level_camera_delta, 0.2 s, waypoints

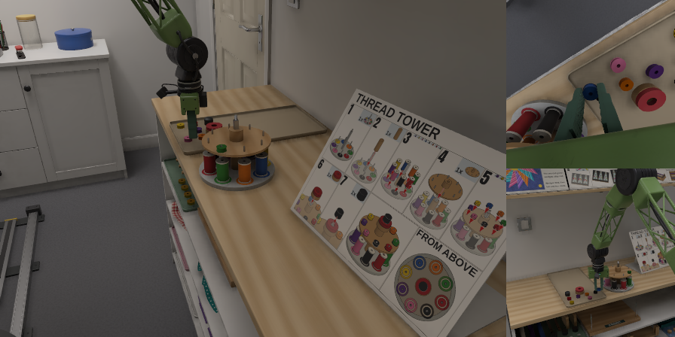R -172 507 1113, 0 100 0, -9 0 100, 23. Base. Camera 1369, 0 48 88, 100 0 0

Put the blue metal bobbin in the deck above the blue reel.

R520465492500500500477 B500500500
